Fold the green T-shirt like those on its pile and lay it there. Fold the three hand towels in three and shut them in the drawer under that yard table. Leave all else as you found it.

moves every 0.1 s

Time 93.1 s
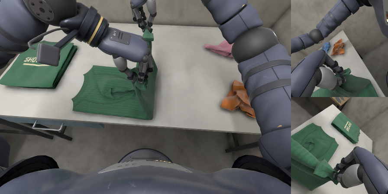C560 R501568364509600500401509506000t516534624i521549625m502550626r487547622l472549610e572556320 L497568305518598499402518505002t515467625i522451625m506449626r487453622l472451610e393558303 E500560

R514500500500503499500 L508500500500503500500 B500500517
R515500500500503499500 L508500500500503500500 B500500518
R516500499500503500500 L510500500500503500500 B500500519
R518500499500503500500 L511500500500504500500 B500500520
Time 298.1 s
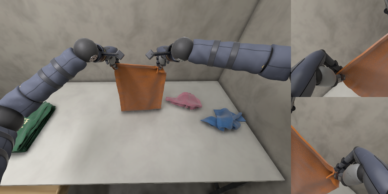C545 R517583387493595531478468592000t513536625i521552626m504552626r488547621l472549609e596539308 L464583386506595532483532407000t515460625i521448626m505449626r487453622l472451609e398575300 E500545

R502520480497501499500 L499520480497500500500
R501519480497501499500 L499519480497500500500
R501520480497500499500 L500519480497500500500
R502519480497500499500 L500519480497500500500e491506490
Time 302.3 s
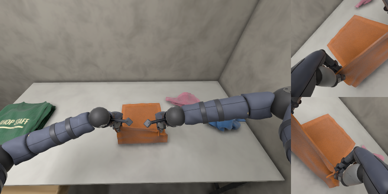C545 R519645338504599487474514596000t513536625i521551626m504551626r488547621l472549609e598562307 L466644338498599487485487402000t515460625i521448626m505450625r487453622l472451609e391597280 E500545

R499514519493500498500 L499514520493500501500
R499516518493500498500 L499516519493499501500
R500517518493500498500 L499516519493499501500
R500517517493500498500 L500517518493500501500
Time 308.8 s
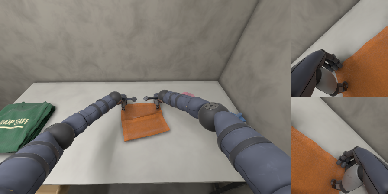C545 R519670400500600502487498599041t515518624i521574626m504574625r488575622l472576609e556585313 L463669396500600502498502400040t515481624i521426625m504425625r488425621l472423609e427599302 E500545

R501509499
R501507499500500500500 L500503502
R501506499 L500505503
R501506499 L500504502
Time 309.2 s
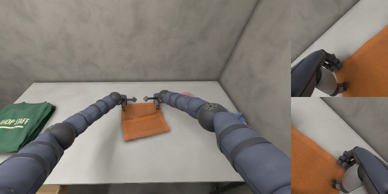C545 R519670400500600502487498599040t515519624i521574626m504574625r488575622l472576609e556585313 L463670396500600502499502400041t515481624i521426625m504425625r488425621l472423609e428599302 E500545

L500503500
R501505500 L500504500
Ri500500499 Lm500501500
Rm500501500 L500504501
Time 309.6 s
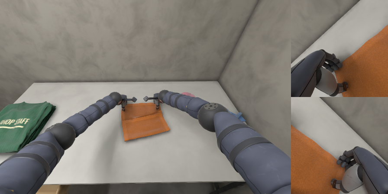C545 R519670400500600502487498599040t515519624i521574625m504574625r488575622l472576609e556585313 L463670396500600502499502400040t515481624i521426625m504425625r488425621l472423609e428599302 E500545

L500505501
hold
Rt501500500 Lt501499500
Ri500500501
hold
Rt501504500i500497500m500496500r500495499l500495500 Lt501495500i500504500m500504500r500504500l500505500
Rt500505500i500495500r500494499 Li500505500m500505500l500506500
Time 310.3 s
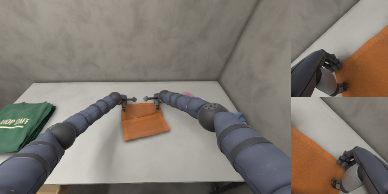C545 R519670400500600502487498599038t515520624i521573625m504573625r488573622l472574609e556585313 L463670397500600502499502400037t515480624i521428625m504428625r488427621l472425609e428599302 E500545

Ri500495500m500495500l500494500 Lr500504500l500506500
Ri500496500m500495500r500495500l500495500 Lt500496500i500505500m500505500r500504500l500505500
R501506500t500504500i500495500l500495500 Lt500496500i500505500m500505500r500504500l500505500
Rt500504500i500495500m500495500r500496500l500495500 Lt500495500i500505500r500504500l500505500
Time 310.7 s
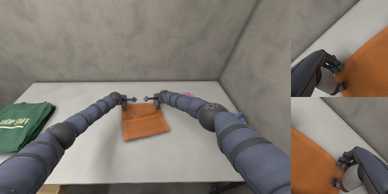C545 R519670400500600502487498599030t515523624i521568625m504568625r488567621l472567609e556585313 L463670397500600502499502400029t515478624i521434625m504434625r488432621l472432609e428599303 E500545

Rt500505500i500495500m500495500r500496500l500495500 Li500505500m500505500r500504500l500505500
R501505501t500505500i500495500r500496500l500495500 Lt501495500i500505500m500504500r500504500l500505500
Rt500506500i500494500m500496500r500496500l500495500 Lt501494500i500505500m500504500r500504500l500505500
Rt500506500i500494500m500496500r500496500l501495500 Li500505500m500505500r500504500l501505500
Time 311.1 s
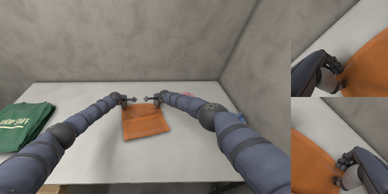C545 R519670401500600502487498599021t515526625i521563626m504562625r488562621l472561609e556585313 L463670397500600502499502400019t515474625i521439626m504439625r488437621l472438609e428599302 E500545

Rt500506500i500493500m500496501r500496500l501495500 Lt500494500i500505500r500504500l501505500
R501506500t500506499i500492499m500495500r500496500l500495500 Lt500494500i500506500m500504500r500504500l500505500
Rt500507500i500491499m500495500r500496500l500495500 Lt500494500i500506500m500505500r500504500l500505500
Ri500490499m500494500r500496500l500495500 Lt500493500i500506500r500504500l500505500
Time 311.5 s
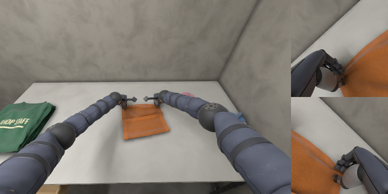C545 R519670401500600502487497599009t515533625i521556626m504557626r488557621l472555609e556585313 L463670397500600502499502400009t514469625i521445626m504444625r488442621l472445609e428599302 E500545

Rt500505500i500498499m500495500r500496500l500495500 Lt501493499i500507499m500505500r500504500l500505500
Rt500507499m500494499r500495500l500495500 Lt501492499i500507498m500505500r500504500l500505500
R501506499t500504499m500493499r500495500 Lt501496499m500505500r500505500l500504500
Ri499498499m500498499r500494500l500499500 Li500502499m500506499r500505500
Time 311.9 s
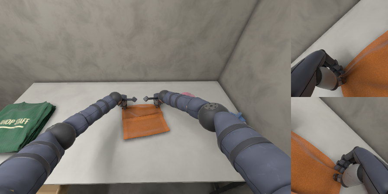C545 R519670401500600503487497599007t514533625i522556626m504554627r488551622l472549609e556585313 L463669397500600502499502400004t515468625i521449626m504448626r488447622l472450609e428599303 E500545

R501505500t502515495i499491497m500495497 Lt501490498i499504499m500502499r500507500
Rt503526490i499485495m501493496 Lt502478493i499510496m500504497
R501505500t504534485i499482493m501490495 Lt504467487i498517493m501507496
Lt504465484i498519491m501509495
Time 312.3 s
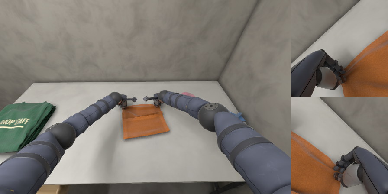C545 R519670401500600502487498599001t514537624i524552625m504553625r488548622l472550609e556585313 L463670397500600502499502400000t516465625i523449626m504449625r488453622l472451609e428599302 E500545

hold
R501506500r500499500l501499500 Lt503466484
hold
Ri494485493m501490495 Lm501509495
R501505500
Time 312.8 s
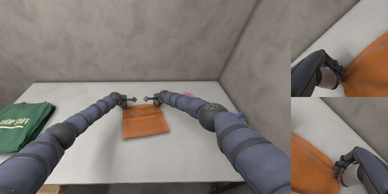C545 R519670401500600503487497599000t514537624i523552625m505554626r488547622l473549609e556585313 L463670397500600502499502400000t515464625i522449626m504449625r488453621l472451609e428599302 E500545

Rt504531486
R501506500i497484493
hold
hold
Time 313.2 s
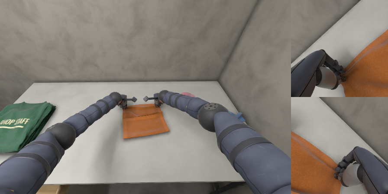C545 R519670401500600502487498599000t514538624i517553625m505554626r488547622l473549609e556585313 L463670397500600502499502400000t515464625i522449626m504449625r488453621l472451609e428599302 E500545

R501505500
hold
hold
R501506500
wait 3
R501505500
hold
R501506500
hold
hold
R501504501501500500500 L499503501500500500500
R501501503502499500500 L499500501502499500500
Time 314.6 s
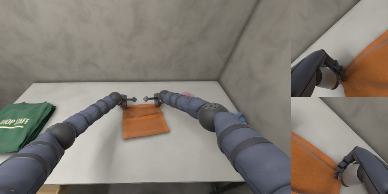C545 R519670401500600503487497599000t514538624i517553625m505554626r488547622l473549609e557585313 L463669397500600502499502400000t516463625i522448626m504449625r488453621l472451609e428599302 E500545

R502497505504498501500 L499497502504499500500
R502493506506497501500i503483492 L499493503505499500500
R502490506507496501500 L500489503506498500500m501509496
R501488507508496502500 L501488503507498500500
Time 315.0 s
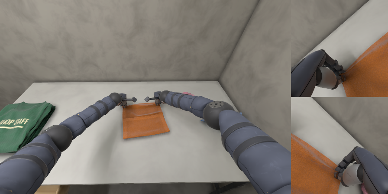C545 R520667403498599511483489598000t514538624i516553625m505554626r488547622l473549609e561583313 L463666397500600510501510400000t516463625i522448626m504450625r488453621l472451609e425600300 E500545

R501488507509497502500i503483493 L500488503507498501500
R501488508510498502500 L500489504508498501500i497520491
R501488509510499502500 L500489506509498500500
R501489509510499502500i499482492m499489495 L502489506509499500500
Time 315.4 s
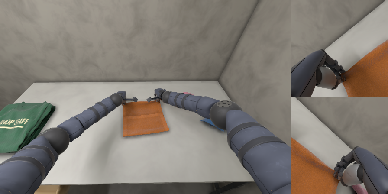C545 R520661407494597525480474595000t516539624i521553626m505554626r488547622l473549609e566583313 L463661400499598522504522403000t515463625i521448626m504450626r488453621l472451609e423602298 E500545

R500490508510498502500 L502490505508499500500
R501492507508498502500m500489495 L501491505507499500500
R501494505506499501500t501530485 L501493504505499500500
R501495504505500501500 L501496503504499500500
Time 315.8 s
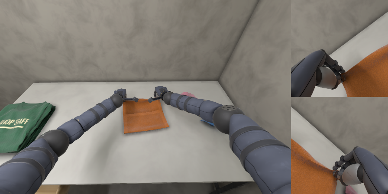C545 R520657410491593537479462590000t519540624i526552626m504549624r488547622l473549609e569586311 L464657402498595532505532405000t515463625i521448626m504450626r488453621l472451609e423603297 E500545

L501498502
hold
hold
hold
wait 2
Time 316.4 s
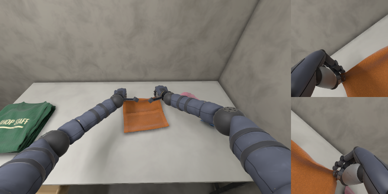C545 R520657411491592539479460589000t519540624i526552626m504549625r488547622l473549609e570587310 L464656403498594534506534406000t515463625i521448626m504450626r488453621l472451609e423604297 E500545

R501498499501499500500 L501498497501500500500
R502495496 L502495493502500500500
R503492493501499500500 L504493489503499501500e492503494
R504490490502499500500 L505492487505498501500e491505492
